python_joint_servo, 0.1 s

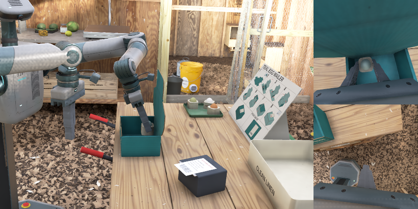R joints 132 58 -116 115 -66 91 -128, 500 -338 1011, 0 0 -100, 0 -100 0, 0. L joints 104 18 -98 103 -99 90 -72, 641 46 915, 34 15 -93, 39 -92 0, 48. Torso joints 579. Base. Camera 1038 -1306 1510, -24 91 -33, 96 27 5
right.servo_j([2.312, 1.006, -2.030, 2.013, -1.157, 1.581, -2.226])
right.gripper.move(0.000)
left.servo_j([1.810, 0.308, -1.713, 1.793, -1.733, 1.571, -1.262])
left.gripper.move(0.048)
torso.move(0.579)
base.move(0.000, 0.000, 0.000)

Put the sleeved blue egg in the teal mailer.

right.servo_j([2.313, 1.007, -2.030, 2.014, -1.157, 1.581, -2.226])
left.servo_j([1.777, 0.309, -1.733, 1.806, -1.772, 1.550, -1.241])
left.gripper.move(0.045)
